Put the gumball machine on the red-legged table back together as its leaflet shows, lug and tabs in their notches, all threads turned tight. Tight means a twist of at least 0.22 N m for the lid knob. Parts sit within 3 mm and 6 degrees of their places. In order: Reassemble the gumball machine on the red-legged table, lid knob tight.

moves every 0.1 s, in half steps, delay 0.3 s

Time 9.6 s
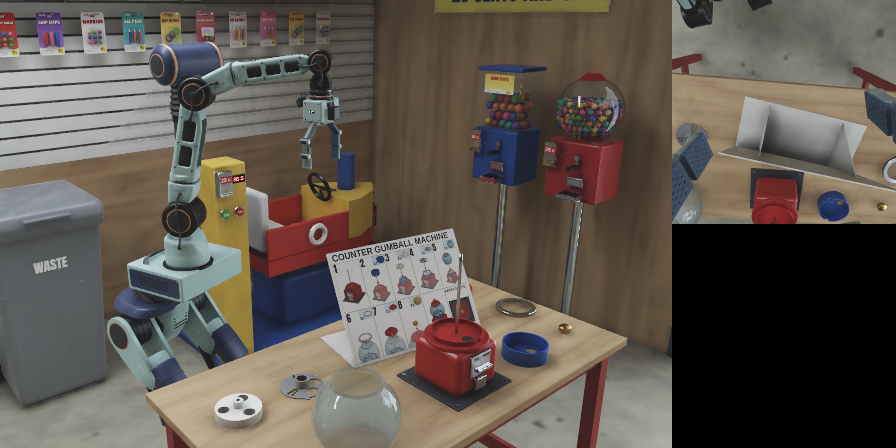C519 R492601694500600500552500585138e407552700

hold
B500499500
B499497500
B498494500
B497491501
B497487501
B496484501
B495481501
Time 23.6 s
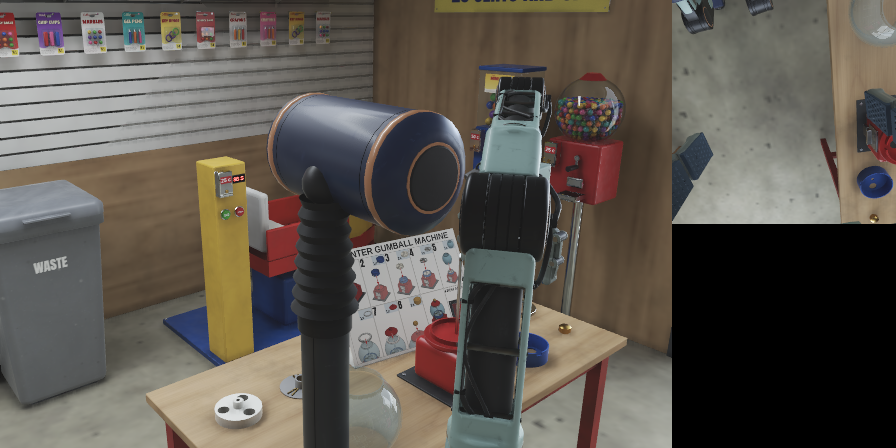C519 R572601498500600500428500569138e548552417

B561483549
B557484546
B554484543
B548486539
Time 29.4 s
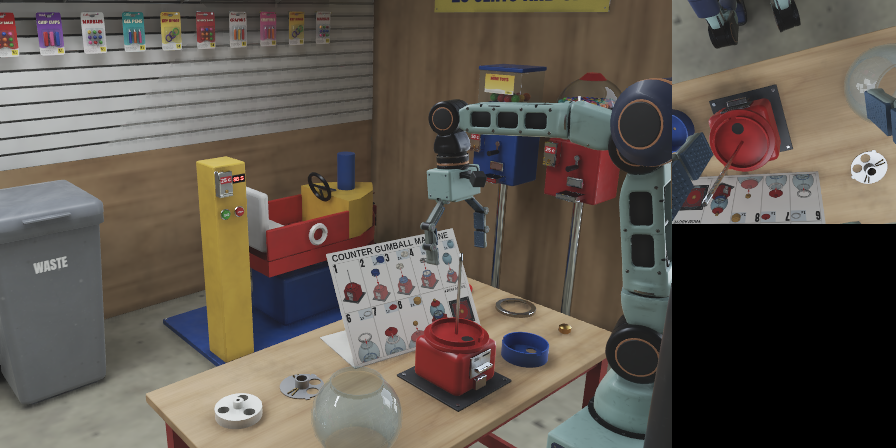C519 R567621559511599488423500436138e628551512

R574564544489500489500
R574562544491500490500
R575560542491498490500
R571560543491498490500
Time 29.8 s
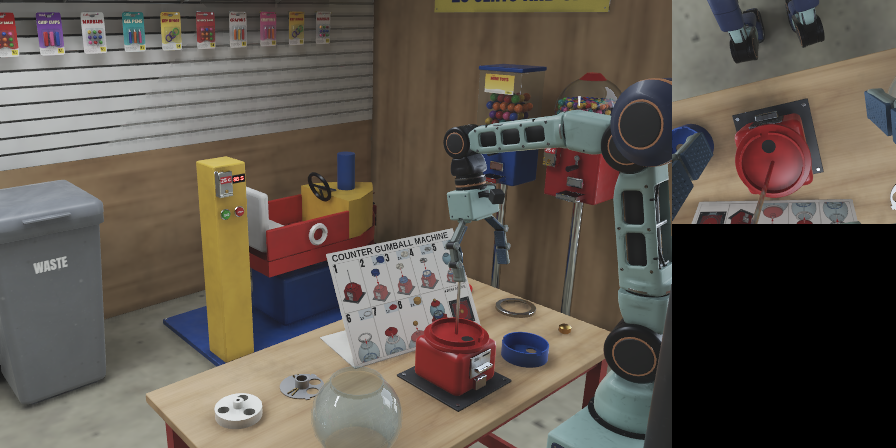C519 R583634569518596479423500436138e625552517

R573564543489498490500
R573562543489500490500
R572562545491500490500
R567562550491498490500
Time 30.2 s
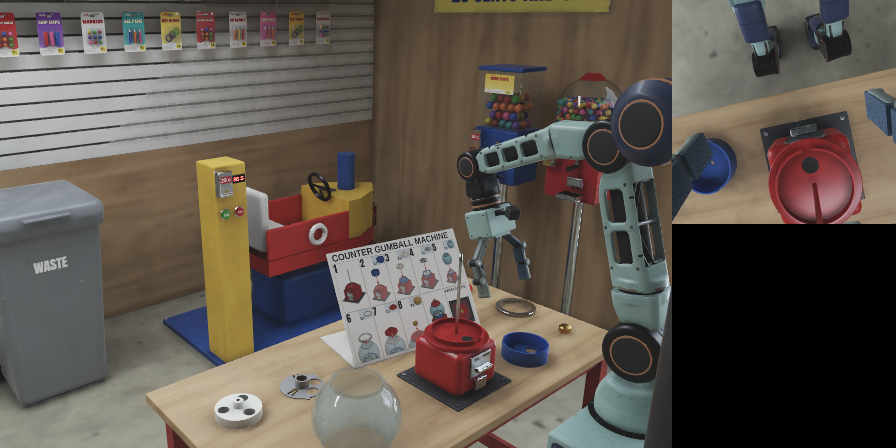C519 R599648578525593472424500435138e620555526

R562564554489498489500
R557566559489498489500
R550566565491498490500
R541566570491498490500
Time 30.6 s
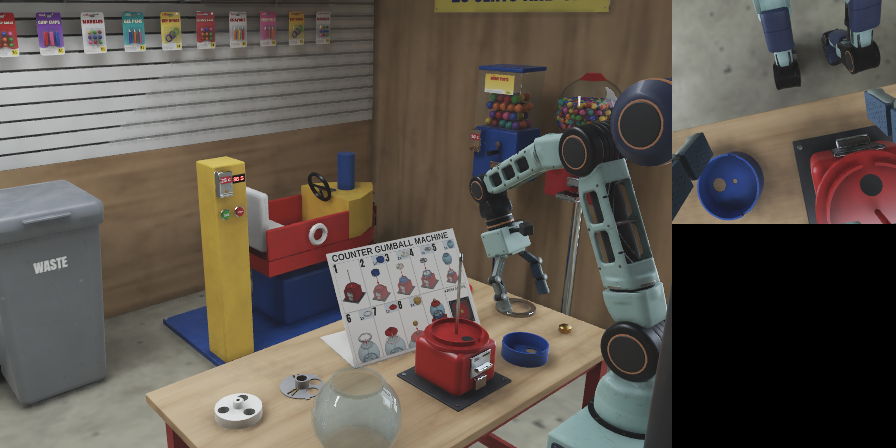C519 R614661588531588464425500434138e614561541

R531566577489498489500
R519564580489500489500
R511560582489500490500
R504552576492498492500
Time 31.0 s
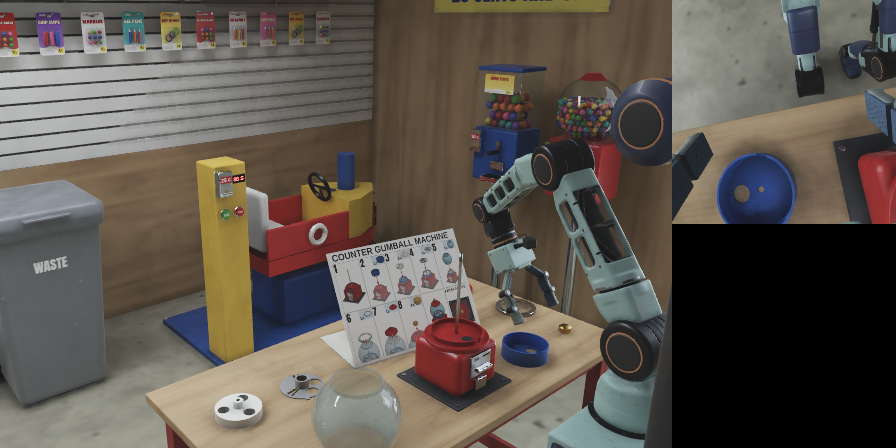C519 R623674601538582457425500434138e610572556

R497542567494498493500
R493530550497498495500
R494518533497498497500
R496508516
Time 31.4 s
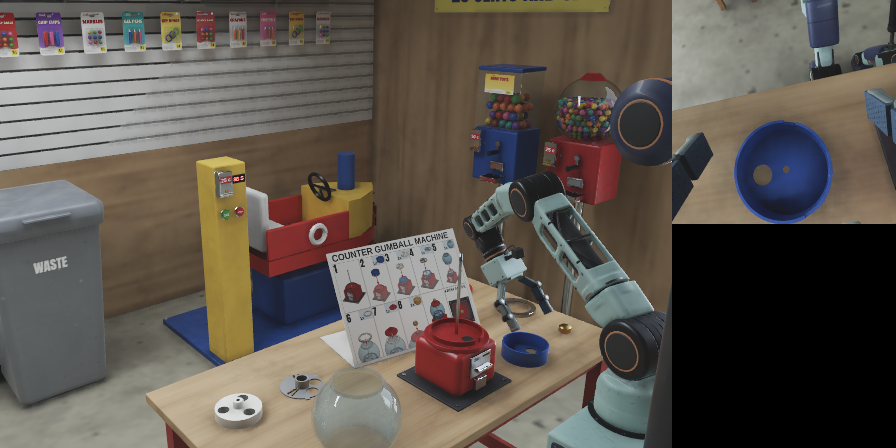C519 R626688620544574450425500434138e606599579

hold
hold
hold
R500520500
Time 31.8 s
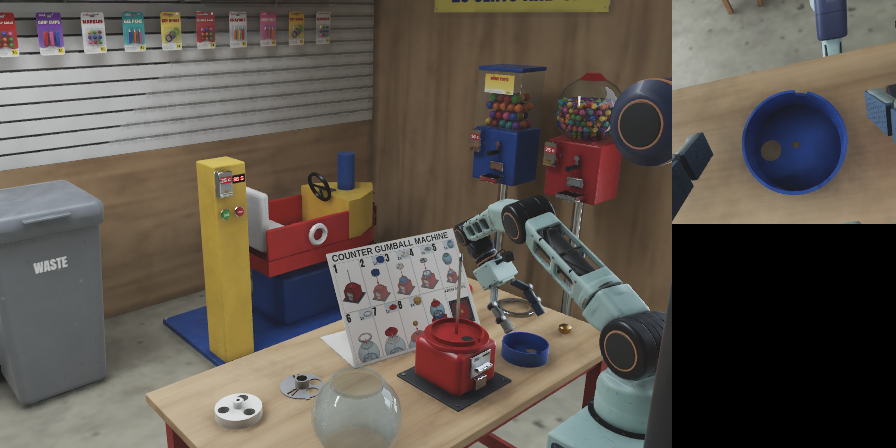C519 R626691626546572448426500433138e606607582

R501542498
R501556496
R501558496
R499550498
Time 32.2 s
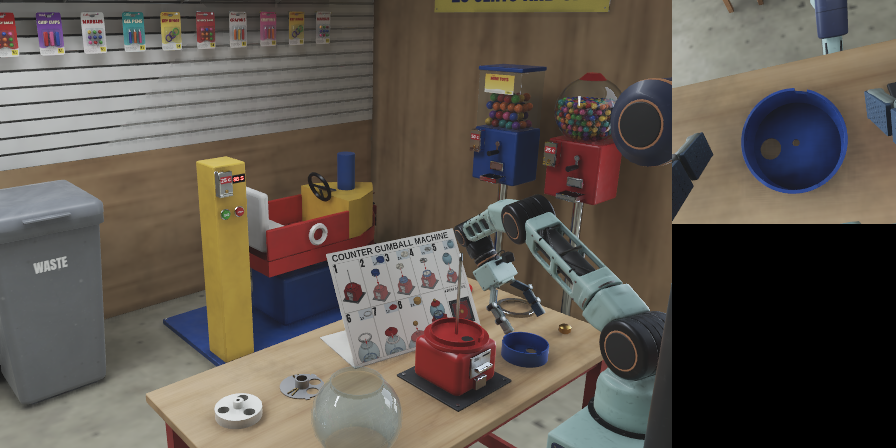C519 R625693626546572449426500433138e606607582

R500534500
R500516500
R500506500
hold
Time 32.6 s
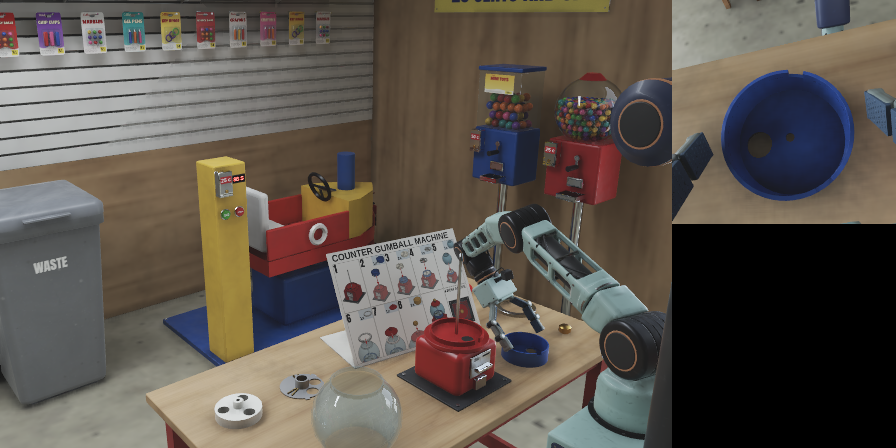C519 R626705625547572448426500433138e605614585

R498500501500500500472
hold
R500500500
hold
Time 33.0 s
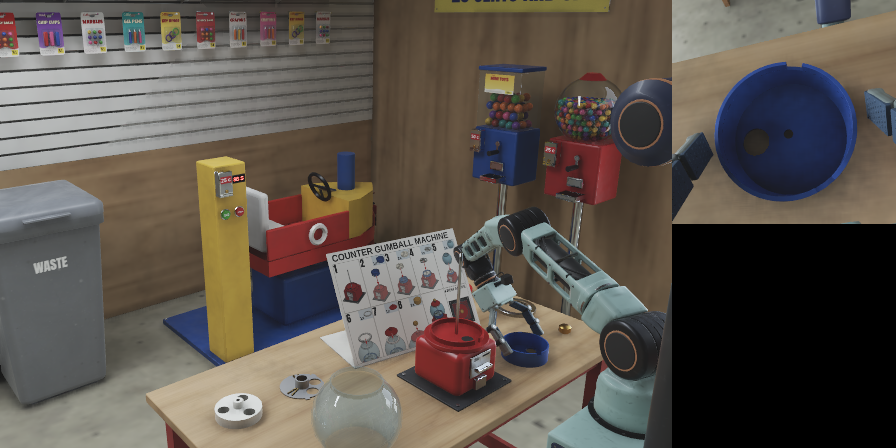C519 R626707625546572449426500433138e605615585

hold
hold
hold
hold
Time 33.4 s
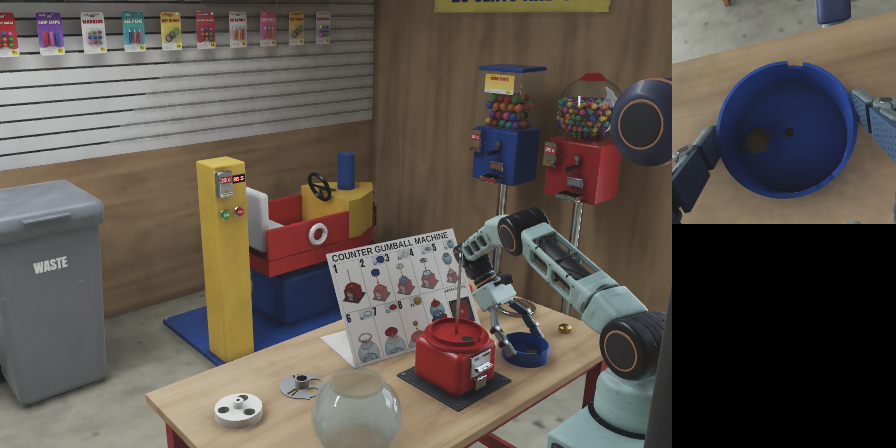C519 R626706625547572449426500433118e605614585

R500486500
R500468500
R500454500
R500450500
R500458500
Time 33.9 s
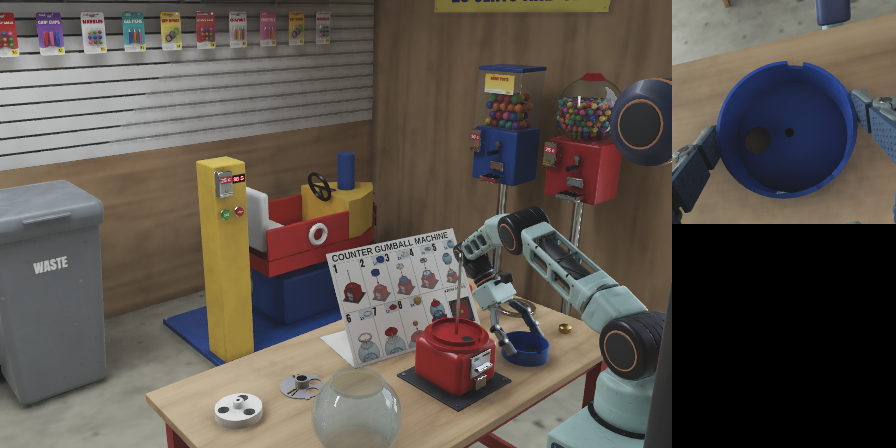C519 R626703625546572449426500433118e605612584

R502472499
R502486499
hold
hold
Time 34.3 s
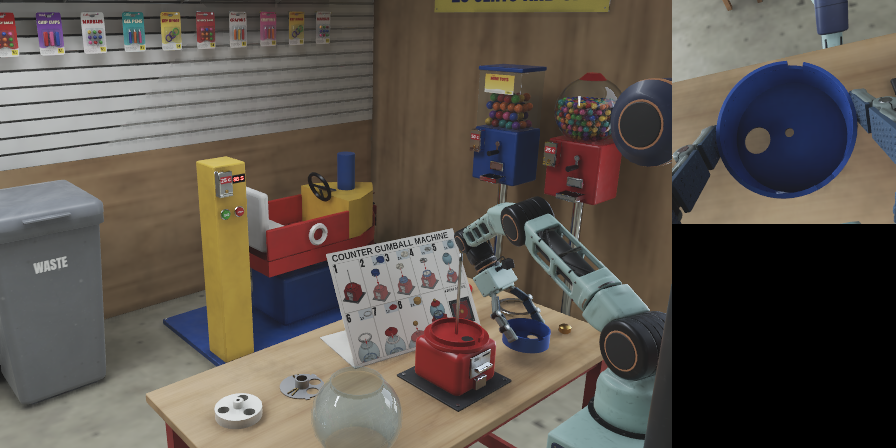C519 R626695625546572449426500433118e605607582

hold
R500496500
R500488500e496490499
R500476500e496476499
R498464501e498464501
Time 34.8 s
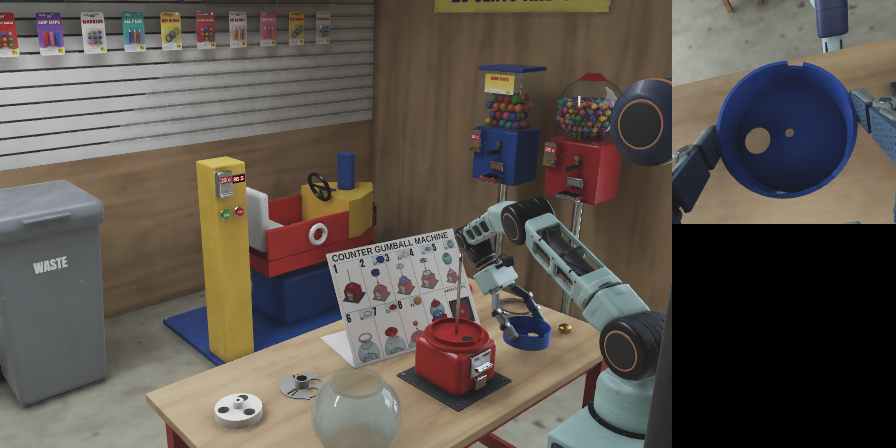C519 R626694625546572448426500433118e606607582

R498454501e499456498
R500448500e499452498
R500448500e499452498
R500456500e500456500
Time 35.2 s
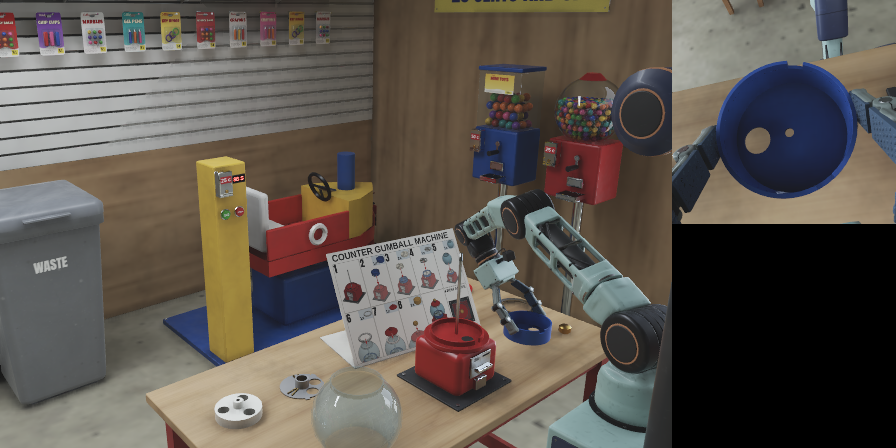C519 R626688625546572448426500433118e605600582

R500456500e500456500
R500456500e500456500
R500454500e500456500
R500458500e500458500
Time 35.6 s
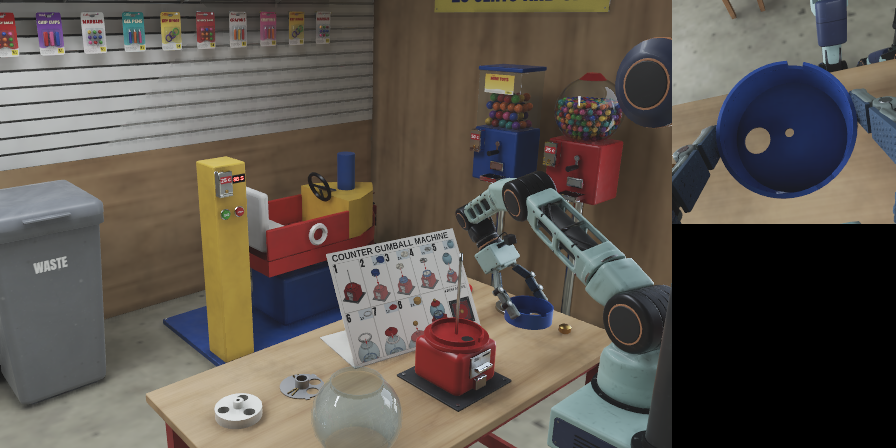C519 R626677625546572448426500433118e605590582

R500460500e500458500
R500456500e500456500
R500456500e500456500
R500456500e500456500
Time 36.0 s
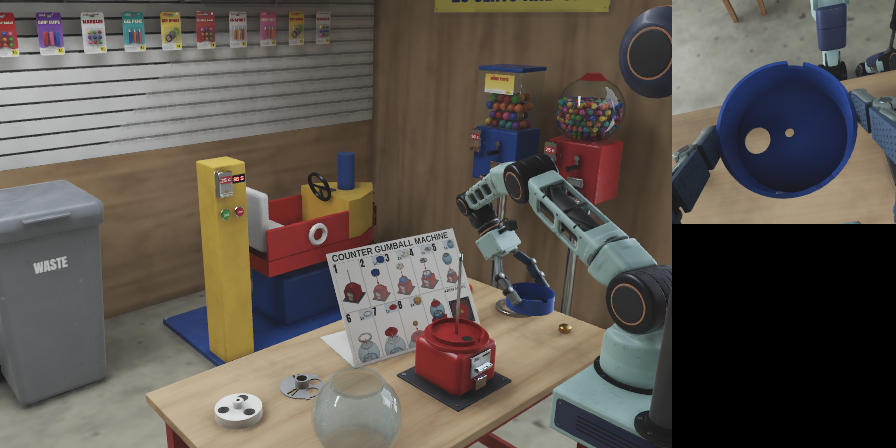C519 R626667625546572448426500433118e605580582

R500460500e500458500
R500468500e499464502
R500478500e499474502
hold
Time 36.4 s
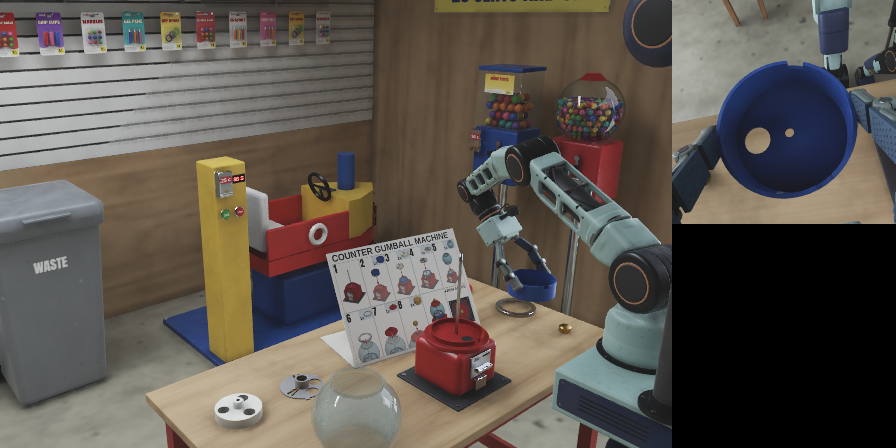C519 R626659625546572448426500433118e605573582

hold
hold
hold
hold
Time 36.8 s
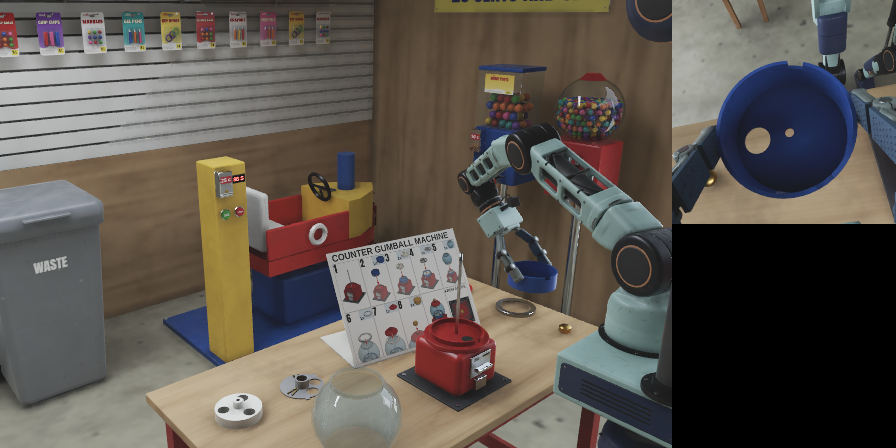C519 R626655625546572448426500433118e605568582

R488480495504508501500
R474460488509518504500
R462440481512528507500
R452426476513538511500
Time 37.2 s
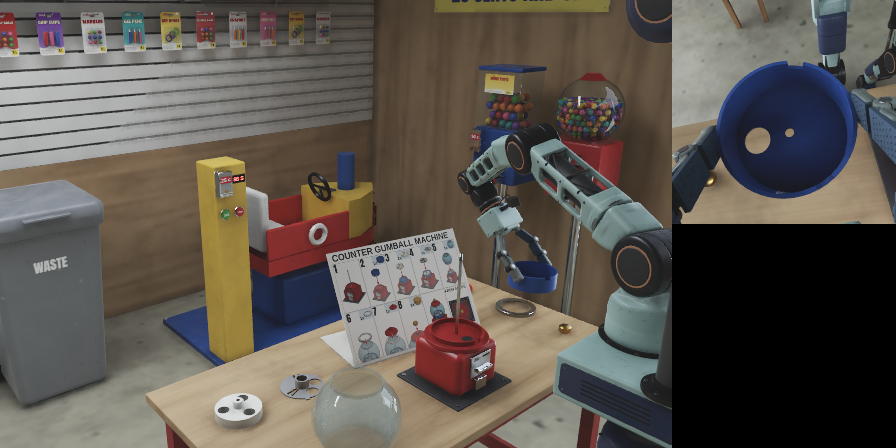C519 R625653625545573448424500435118e605566582

R448416475513542511500
R443410472513546509500
R440412470508548508500
R438416471506550509500
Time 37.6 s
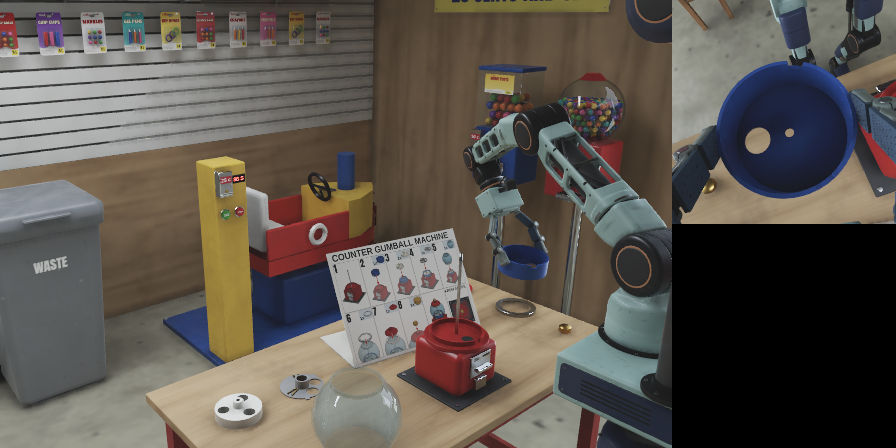C519 R615638620527581447410501456118e608552575

R433420466505552509500
R426426464501556510500
R419440460496558509500
R414456459494558508500
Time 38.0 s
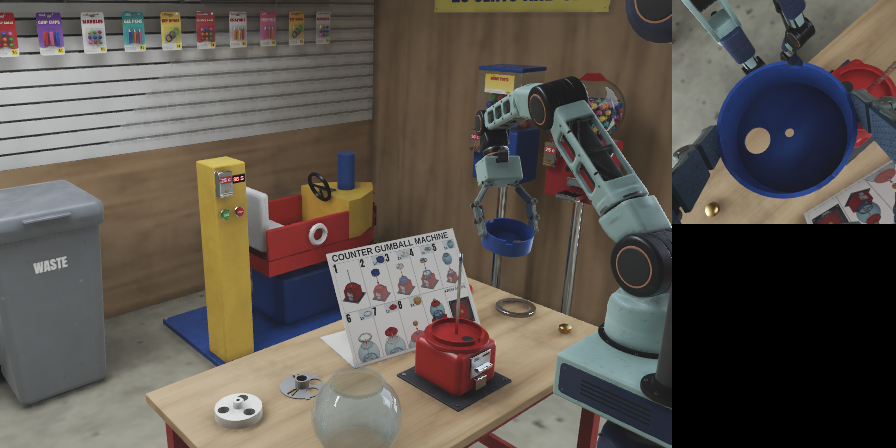C519 R602620613502585448400497491118e611539565

R410474458489558507500
R407488454488558507500
R405506455485556506500
R405518455483552505500
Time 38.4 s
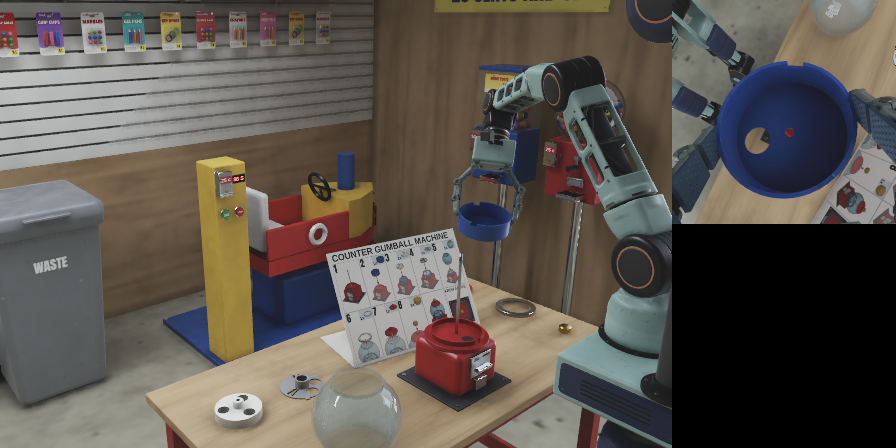C519 R586611605478584450405492529118e613532557

R414526459483544505500
R427530466485536504500
R448526475488526503500
R467518484492516502500
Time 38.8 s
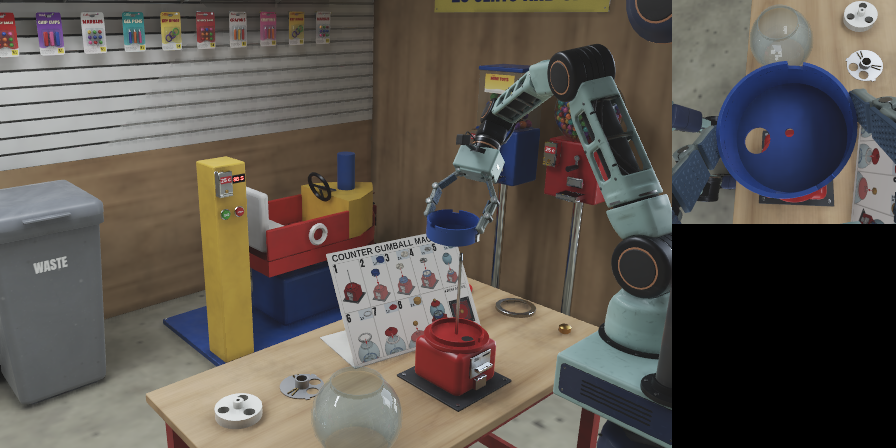C519 R564614594453576454427496568118e612525547

R486508493496508501500
R496502499
hold
hold
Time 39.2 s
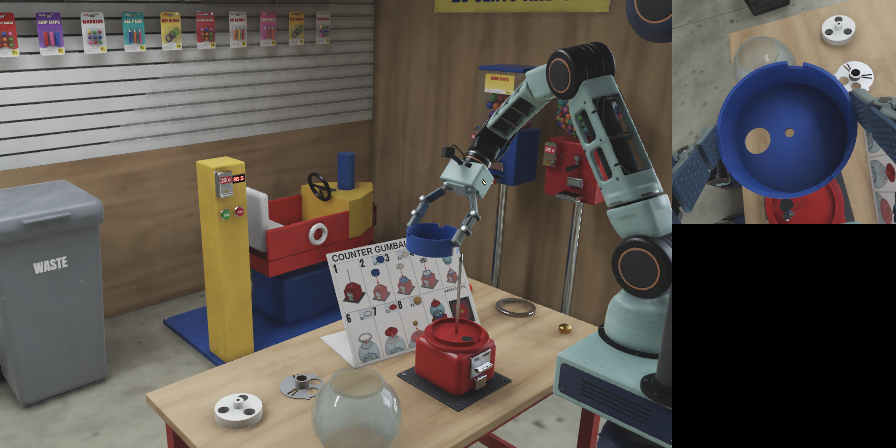C519 R556617590446572456437500578118e611525546

R519502507
R540502516
R561504525
R567506528
R561506525499500498500e507508517
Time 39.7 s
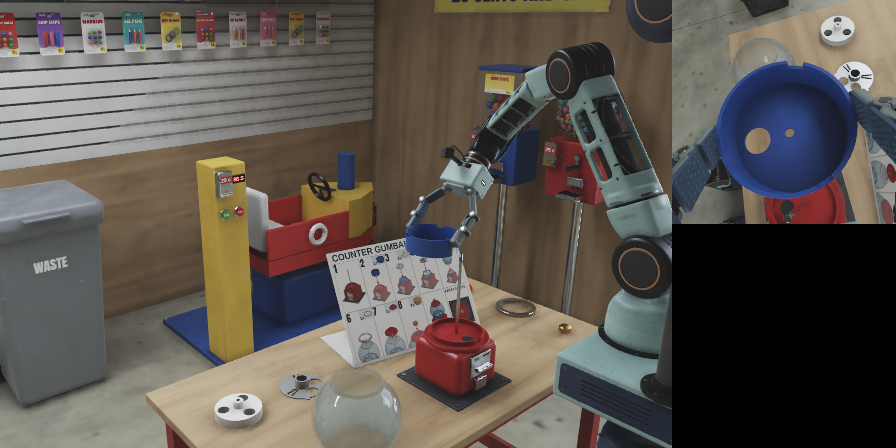C519 R558618591446572457437499578118e612525547

R549506520
R530510511
R514514507
R505516503
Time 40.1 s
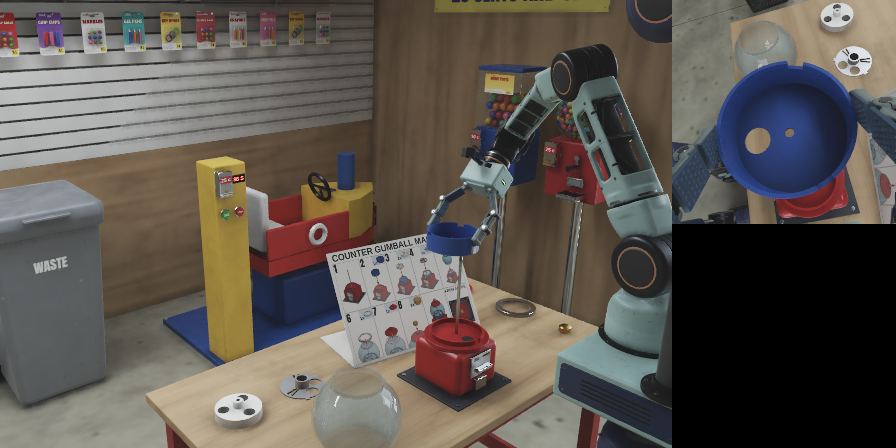C519 R570619596446572457437500578118e614526550

R502516501
R502516499
R500514500
R500510500
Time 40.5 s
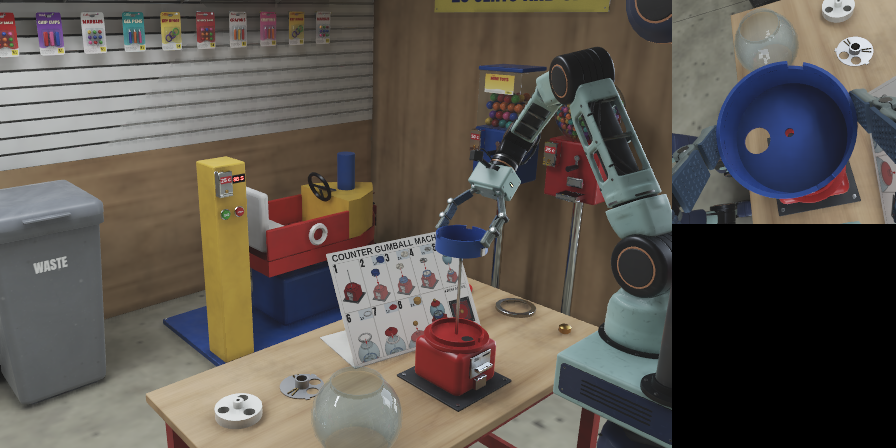C519 R574622598447572456437500577118e614528553

R500504500
hold
hold
R500518500
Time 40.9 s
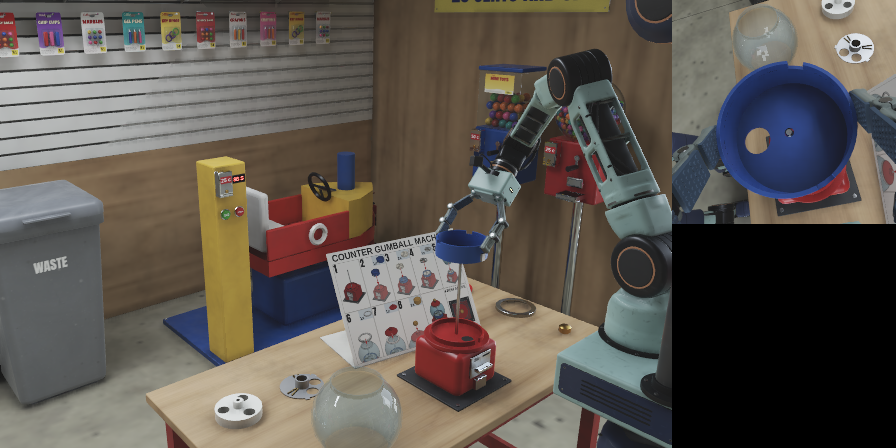C519 R575624598447572456437500578118e614529553

R500540500
R500564500
R500578500502502499500
R499586502502502499500
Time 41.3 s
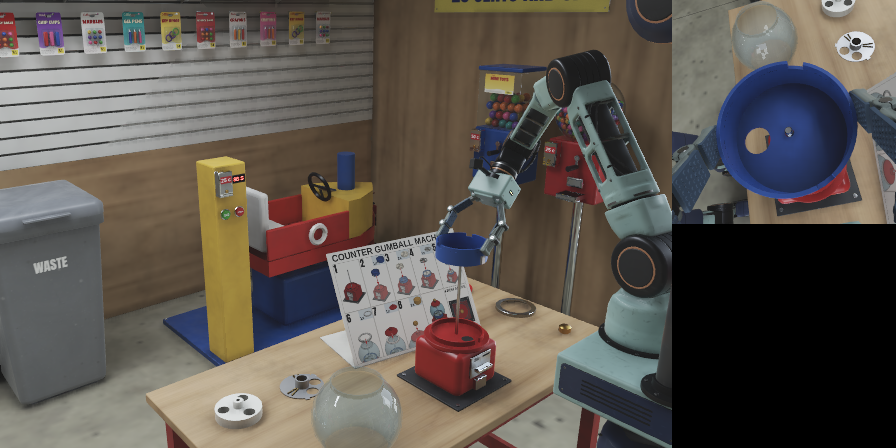C519 R575628598447572456437500577118e613530555

R500590500
R501590502
R500592500
R501584502
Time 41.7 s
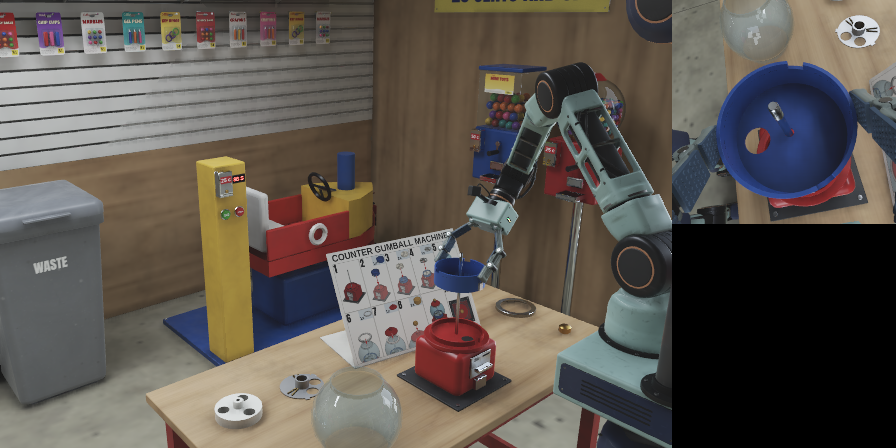C519 R574647598446572457437500578118e610538563

R500576500e486546533
R500556500e487536522
R500540500
R500526500
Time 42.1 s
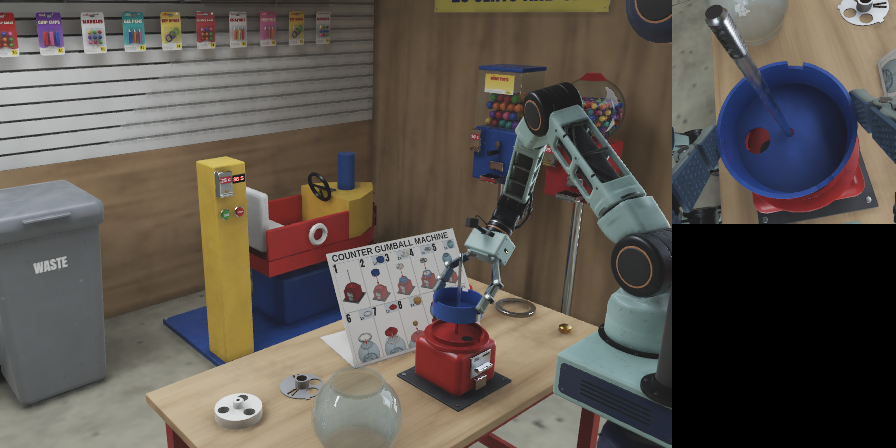C519 R575665598447572456437500578118e608548572

R500518500
R501516502
R501516502
R500516500
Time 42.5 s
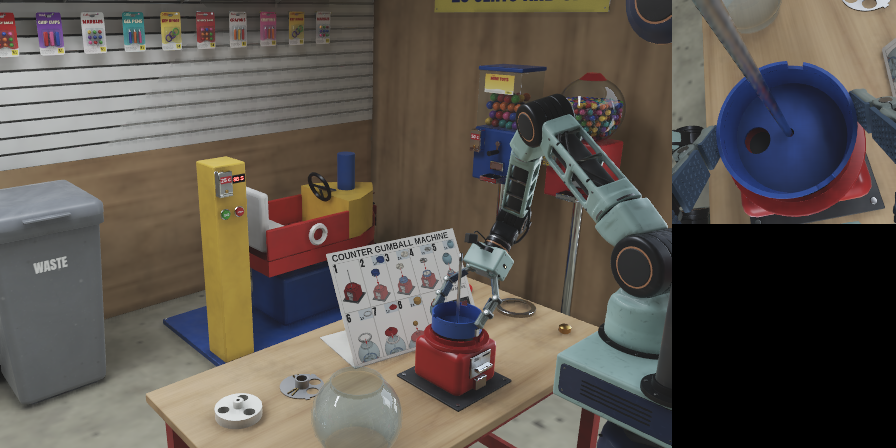C519 R574672598447573457437500578118e607552574

R500516500
hold
hold
R500500500500500500500
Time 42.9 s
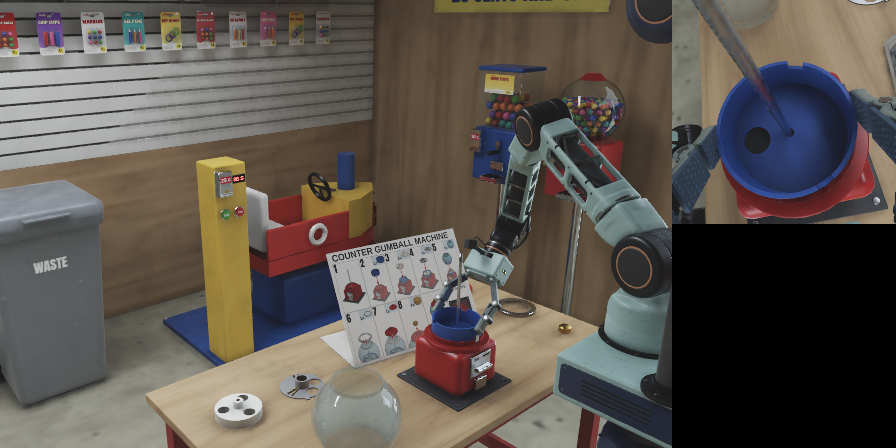C519 R575675598447573457437500578118e606555576

hold
hold
hold
R500500500500500500517
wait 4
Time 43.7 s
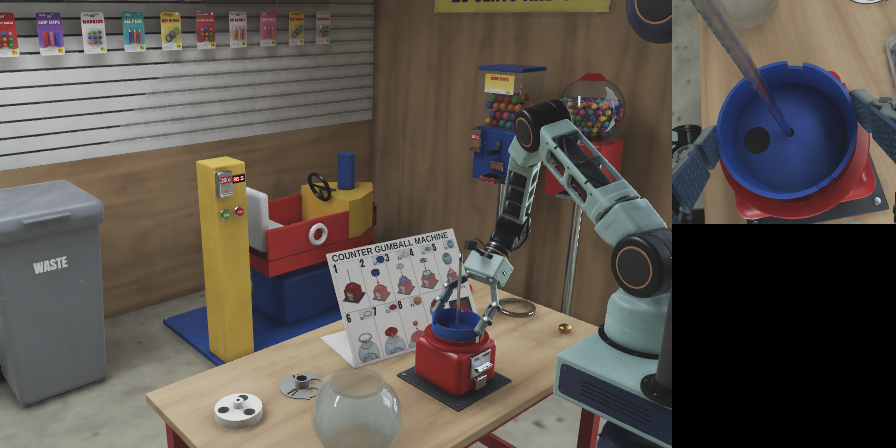C519 R575675598447573457437500578123e606555576

hold
R511486510
R526468518
R541446528
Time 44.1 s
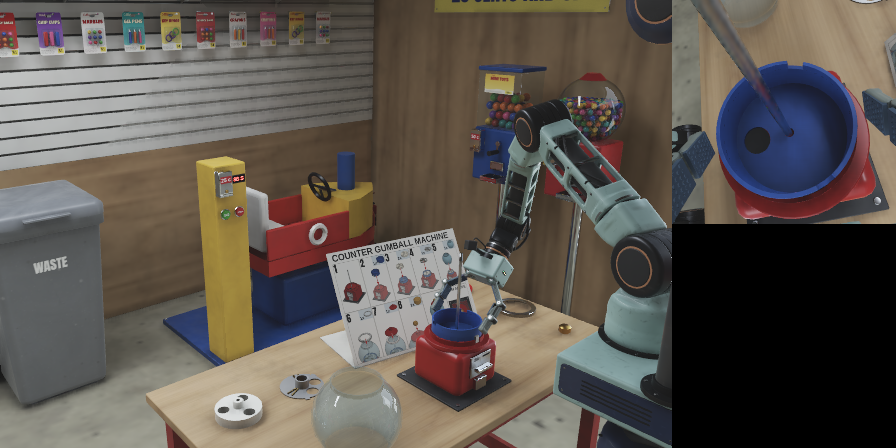C519 R575675598447573457437500578135e606555576

R550434526500500500497
R559428505500502500500
R563432473500504500493
R559440443500504500500
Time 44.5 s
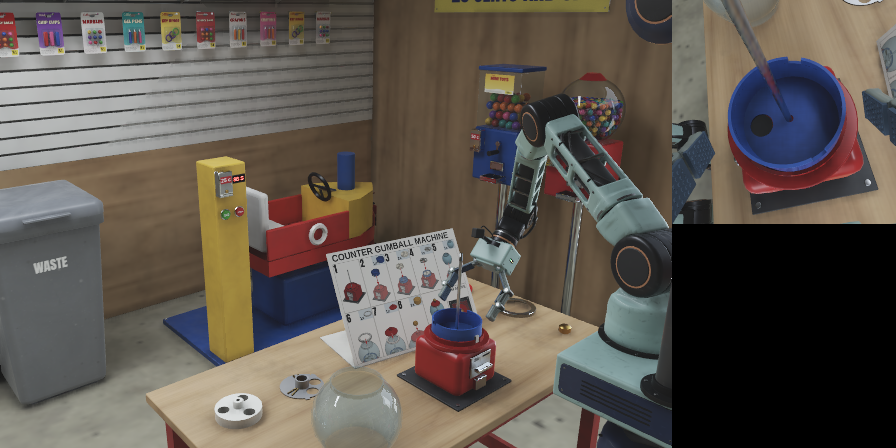C519 R582665604447573457438500578135e611550574

R550450423500504500494
R536458412499506498500
R525460408499508498493
R496462406498508499500
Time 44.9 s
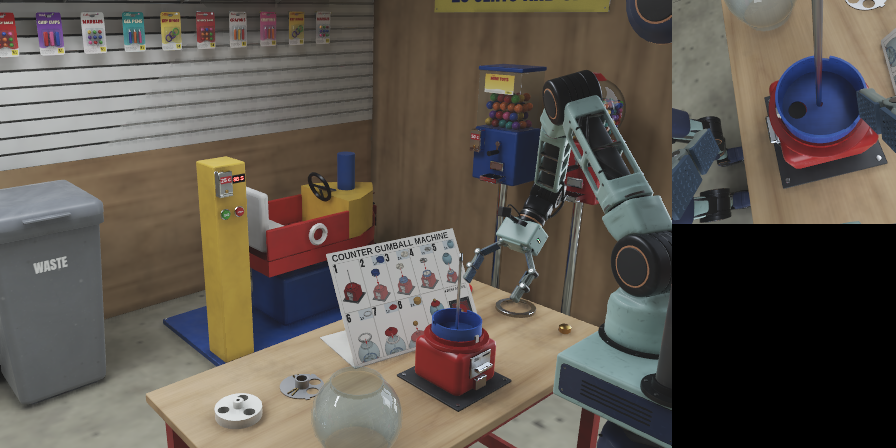C519 R595652593445573460441499580123e618536564

R462468411498508499494
R432480425498506499500
R415486438499506498496
R404492451499506498500
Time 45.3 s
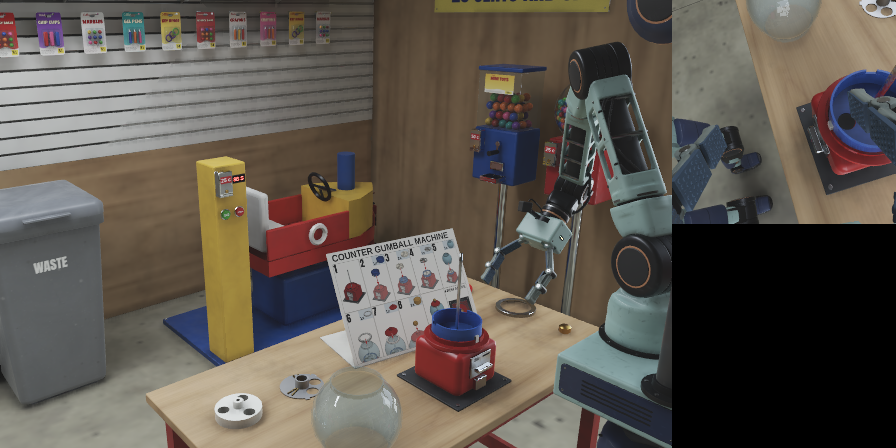C519 R594644574442574465447499585112e622523547

R402496460499506498496
R400498465498506501500
R396498468499506502496
R396500468501506502500
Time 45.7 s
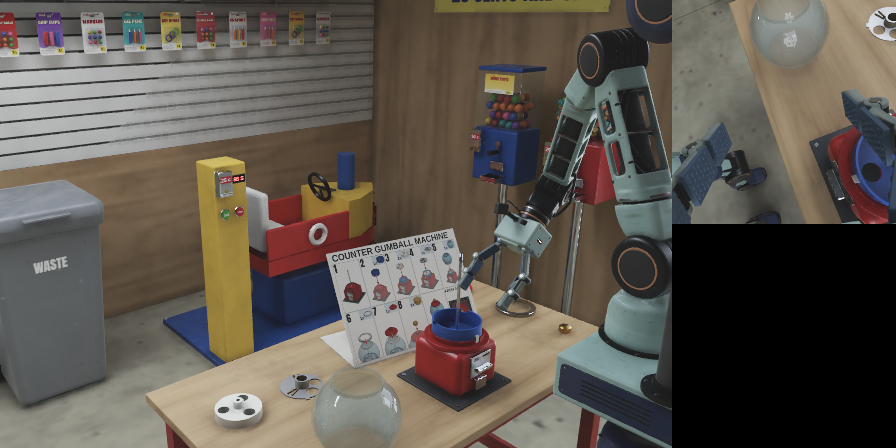C519 R575642562442575467451500587104e620518535

R394500468500508500496
R396500468500508500500e466502482
R397500470501506502496
R395504472501506502500
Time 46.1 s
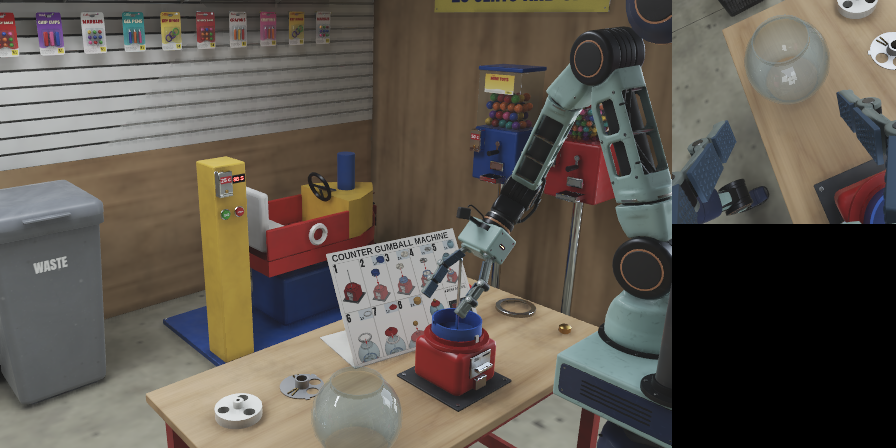C519 R553642555441575469455501589097e615517531

R394508476501508502496
R393514481501508502500
R395518487501508502495
R395526495501508502500
